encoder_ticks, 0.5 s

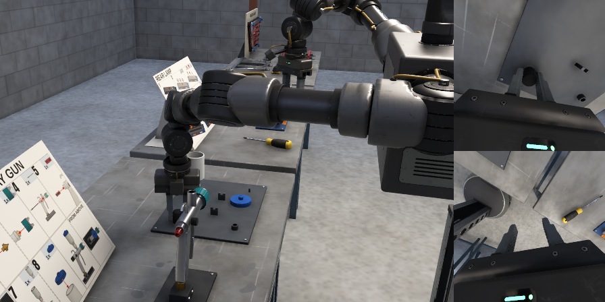R joints 136 61 -121 132 -84 23 110, 379 -391 246, 0 0 -100, 73 -68 0, 52. L joints 90 -5 -116 56 -68 14 81, 604 41 21, 0 0 -100, -96 -30 0, 26. Torso joints 739. Base. Camera 222 1080 624, 22 -91 -36, -97 -25 2
3601,2737,675,3554,1095,2311,3302,52,3072,1995,725,2686,1277,2209,2967,26,739,0,0,2048

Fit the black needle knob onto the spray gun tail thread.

3601,2737,675,3555,1095,2311,3303,52,3084,2000,733,2699,1266,2211,2971,0,739,0,0,2048
